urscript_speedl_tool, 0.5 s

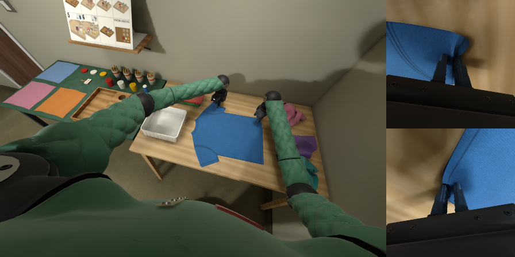R 434 808 590, 0 100 1, -85 0 -53, 13. L 173 808 726, 0 100 0, 72 0 69, 15. Base. Camera 1603, 0 84 55, 100 0 0

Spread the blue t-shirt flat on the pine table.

speedl(in_tool([0.000, 0.011, 0.000, 0.00, 0.00, 0.00]), a=5) # right
rq_move(242) # right
speedl(in_tool([0.001, -0.010, 0.000, 0.01, 0.01, 0.00]), a=5) # left
rq_move(233) # left
set_base([0.000, 0.000, 0.000])
